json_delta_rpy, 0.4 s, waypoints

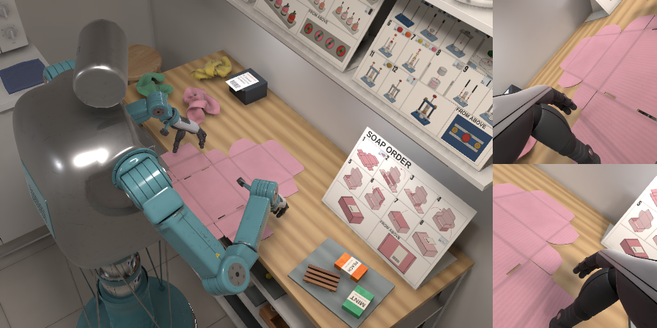R 429 -225 854, -23 17 -96, 97 4 -23, 85, tips 15 -2 126, 21 97 126, 4 98 125. L 397 190 850, -9 -1 -100, -97 24 9, 84, tips 16 2 126, 21 -96 126, 4 -97 125. Base. Camera -255 -1020 2170, 42 56 -72, 81 -58 2

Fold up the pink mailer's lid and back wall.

{"right": {"position": {"x": 24.4, "y": 5.3, "z": 3.2}, "rotation": {"roll": 13.6, "pitch": 4.3, "yaw": -9.6}, "thumb": {"thumb_x": 0.0, "thumb_y": 2.5, "thumb_z": 0.2}, "index": {"index_x": 0.0, "index_y": -1.5, "index_z": -0.1}, "middle": {"middle_x": 0.0, "middle_y": -2.7, "middle_z": 0.0}}, "left": {"position": {"x": -23.5, "y": -53.1, "z": 10.1}, "rotation": {"roll": -4.7, "pitch": -11.9, "yaw": -11.6}, "grip": 0.79, "thumb": {"thumb_x": -0.9, "thumb_y": -2.7, "thumb_z": -1.1}, "index": {"index_x": 0.0, "index_y": 5.7, "index_z": -0.7}, "middle": {"middle_x": 0.1, "middle_y": 7.3, "middle_z": -0.1}}, "base": {"forward": 0.0, "left": 0.2, "turn_left": 0.0}}
